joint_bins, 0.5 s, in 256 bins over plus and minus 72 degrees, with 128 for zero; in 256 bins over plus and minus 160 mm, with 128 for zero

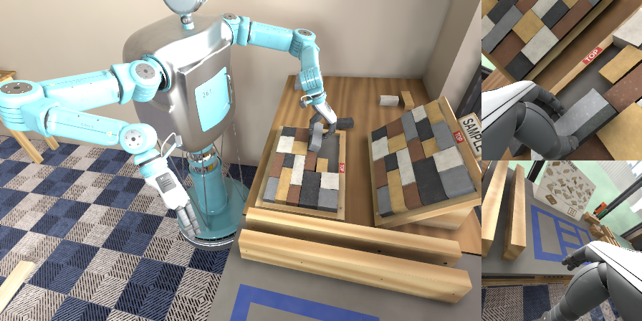R joints 58 112 -60 133 59 -53 66, 380 -475 164, 0 -1 -100, 91 -42 0, 96, tips 15 -12 123, 21 106 124, 4 106 125. L joints 83 30 -86 97 56 -86 84, 521 117 54, -29 -8 -95, -92 -26 30, 31, tips 15 -24 124, 21 -69 125, 4 -70 125. Torso joints 260. Base. Camera 763 -730 715, -44 60 -67, 85 51 -10

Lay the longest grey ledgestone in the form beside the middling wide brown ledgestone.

128 128 128 128 128 128 128 255 128 128 128 128 128 128 128 128 128 125 127 127 126 125 131 129 41 128 128 128 128 128 128 128 128 128 128 128 128 128
